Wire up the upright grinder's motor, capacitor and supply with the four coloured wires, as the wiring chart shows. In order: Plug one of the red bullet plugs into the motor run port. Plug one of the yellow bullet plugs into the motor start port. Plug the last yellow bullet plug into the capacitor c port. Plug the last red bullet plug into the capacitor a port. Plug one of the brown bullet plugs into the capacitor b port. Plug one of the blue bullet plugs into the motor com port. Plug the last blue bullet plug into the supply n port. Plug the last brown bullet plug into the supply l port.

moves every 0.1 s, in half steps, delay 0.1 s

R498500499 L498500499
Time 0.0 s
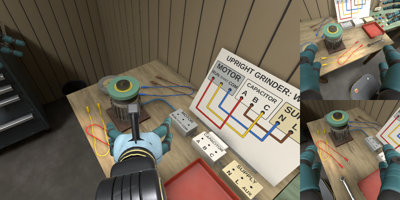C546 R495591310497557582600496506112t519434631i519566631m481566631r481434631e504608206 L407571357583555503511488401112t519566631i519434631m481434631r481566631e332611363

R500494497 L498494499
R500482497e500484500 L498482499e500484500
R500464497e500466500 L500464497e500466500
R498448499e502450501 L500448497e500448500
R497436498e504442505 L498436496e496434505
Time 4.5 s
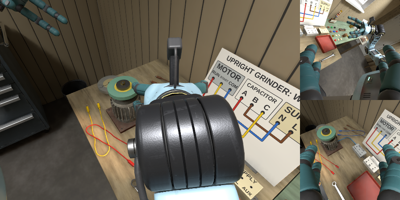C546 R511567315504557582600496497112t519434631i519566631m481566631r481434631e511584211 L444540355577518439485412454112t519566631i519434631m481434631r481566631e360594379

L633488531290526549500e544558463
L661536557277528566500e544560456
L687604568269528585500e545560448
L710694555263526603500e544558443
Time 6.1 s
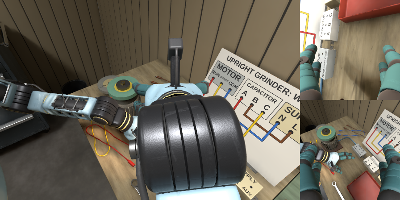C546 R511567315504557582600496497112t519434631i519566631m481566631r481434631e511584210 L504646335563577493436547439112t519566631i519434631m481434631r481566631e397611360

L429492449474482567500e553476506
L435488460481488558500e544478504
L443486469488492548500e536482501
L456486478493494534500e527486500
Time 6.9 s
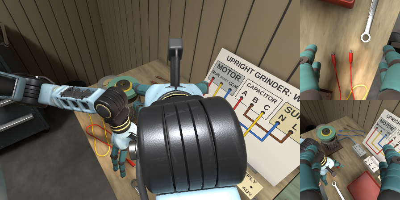C546 R511567315504557582600496497112t519434631i519566631m481566631r481434631e511584210 L486644324520597483433500425112t519566631i519434631m481434631r481566631e406606361

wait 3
L497498500
hold
hold
R494498501
R488498503503500507500
R476494510508500523500e498502499
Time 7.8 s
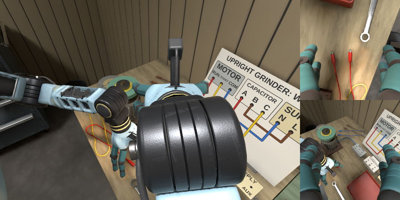C546 R511567315504557582600496497112t519434631i519566631m481566631r481434631e511584211 L486644324519597483433500426112t519566631i519434631m481434631r481566631e406606360

R459490515513502544500e497504498
R442480522518502567500e496504495
R425468525521502591500e494506495
R417454526522504617500e492508494
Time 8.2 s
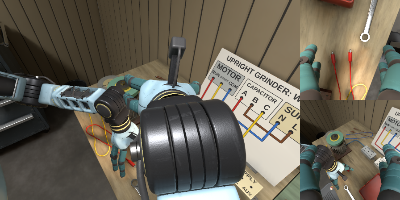C546 R504565318491550586597524497112t519434631i519566631m481566631r481434631e510584210 L486644324519597483433500426112t519566631i519434631m481434631r481566631e406606361

R416436524519504642500e490512493
R424418520515504668500e487514493
R446400513508500691500e486516492
R479388509500498712500e484518491 L497498500
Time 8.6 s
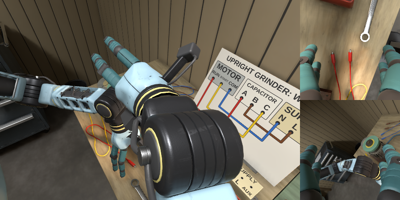C546 R490553322463520591547588500112t519434631i519566631m481566631r481434631e509585208 L486644324519597483433500426112t519566631i519434631m481434631r481566631e406606360

R521388505493492732500e484518491
R568402505489486745500e483520493
R614432506488480757500
R652476508490478761500
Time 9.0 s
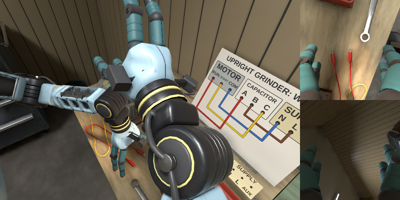C546 R494534323467470590425566494112t519434631i519566631m481566631r481434631e506587206 L486644324519597483433500426112t519566631i519434631m481434631r481566631e406606361

R673530509494480765500
R679588508500484764500e480520490
R665644503505494760500e480518490
R637688495509506748500e481514489
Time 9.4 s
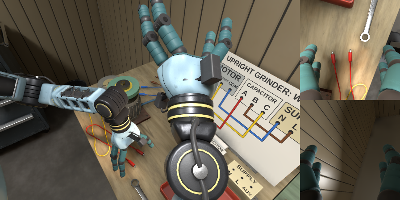C546 R524539324518461590432429483112t519434631i519566631m481566631r481434631e503590204 L486644324519597483433500426112t519566631i519434631m481434631r481566631e406606361

R599718485509520733500e483512490
R559728473506532714500e484510491
R520724462503540694500e487508491
R487706453496546670500e490506493
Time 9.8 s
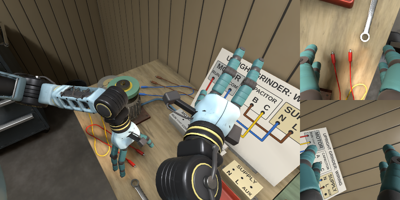C546 R542576321552509585552418477112t519434631i519566631m481566631r481434631e500592202 L486644324519597483433500426112t519566631i519434631m481434631r481566631e406606361

R465680450492546645500e492504494
R453646452488544619500e495504496
R453614456487538594500e497502498
R457582464488530568500e499502502
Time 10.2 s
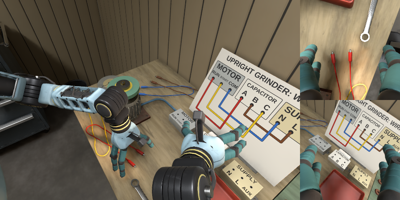C546 R537607313545554571589480459112t519434631i519566631m481566631r481434631e498593200 L486644324519597483433500426112t519566631i519434631m481434631r481566631e406606361

R469552475488520543500e499502502
R481526486e500502503
R492508494496504509500e502500504
hold
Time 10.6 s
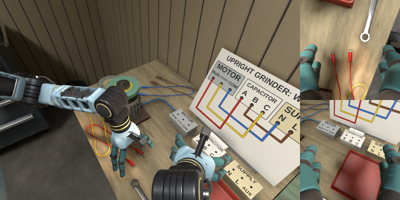C546 R532616309537568563586500450112t519434631i519566631m481566631r481434631e498593200 L486644324519597483433500426112t519566631i519434631m481434631r481566631e406606361

hold
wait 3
R494498501
hold
hold
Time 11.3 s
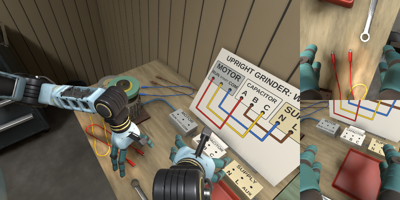C546 R532616309536569563586500450112t519434631i519566631m481566631r481434631e498593201 L486644324519597483433500426112t519566631i519434631m481434631r481566631e406606361

hold
Rt500503500i500496500m500496500r500503500 L496498499t500497500i500504500m500504500r500496500
Rt500512500i500488500m500488500r500512500 L494498501t500488500i500512500m500512500r500488500
Rt500512500i500488500m500488500 Lt500488500i500512500m500512500r500488500
Rt500511500i500489500m500489500r500511500 Lt500489500i500511500m500511500r500489500
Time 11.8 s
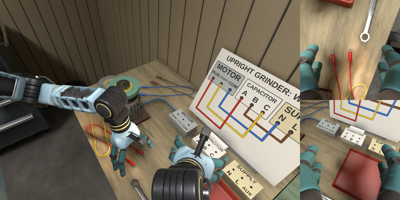C546 R532616309536569563586500450101t519442632i519559632m481559632r481441632e498593201 L486644324519597483433500426101t519558632i519441632m481441632r481559632e405606361

Rt500511500i500489500m500489500r500511500 Lt500489500i500511500m500511500r500489500
Rt500511500i500489500m500489500r500511500 Lt500489500i500511500m500511500r500489500
Rt500511500i500489500m500489500r500511500 Lt500489500i500511500m500511500r500489500
Rt500511500i500489500m500489500r500511500 Lt500489500i500511500m500511500r500489500
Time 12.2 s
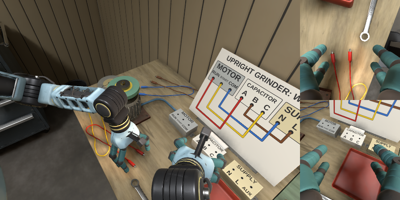C546 R532616309536569563586500450074t519456631i519546632m481546631r481454632e498593201 L486644324519597483433500426074t519544631i519454631m481454631r481546632e405606361

Rt500511500i500489500m500489500r500511500 Lt500489500i500511500m500511500r500489500
Rt500512500i500489500m500489500r500511500 Lt500494500i500511500m500511500r500489500
Rt500512500i500489500m500488500r500511500 Lt500495500i500505500m500505500r500496500
Rt500513500i500488500m500488500r500512500 Lt500496500i500505500m500505500r500495500
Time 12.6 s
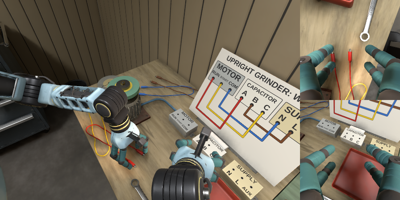C546 R532616309537569563586500450048t519470632i519533632m481533632r481466632e498593201 L486644324519597483433500426051t519533631i519466632m481466632r481534632e405606361

Rt500506499i500487499m500487499r500513499 Lt500493498i500509498m500509498r500491498
Rt500505499i500494499m500494499r500506499 Lt500499500i500503500m500503500r500497500
Ri500494500m500494500r500506500
Rt500506499i500493498m500493498r500507498 L497500500t500496500i500504500m500504500r500496500
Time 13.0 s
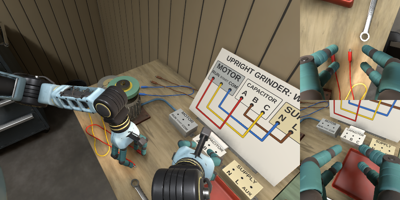C546 R532616309537569563586500450027t519479631i519522631m481522631r481478631e498593201 L486644324519597483433500426041t519529631i519472631m481472631r481528631e405606361

Rt500502500i500496499m500496499r500504499 L497510500i500504499m500504499r500496499
Rt500509497i500486495m500486495r500514495 L497522498t500488497i500518495m500518495r500482495
Rt500498501i500502501m500502501r500499501 L497540498500498500500t500496500i500505500m500505500r500495500
L500552497t500497501i500503501m500503501r500497501
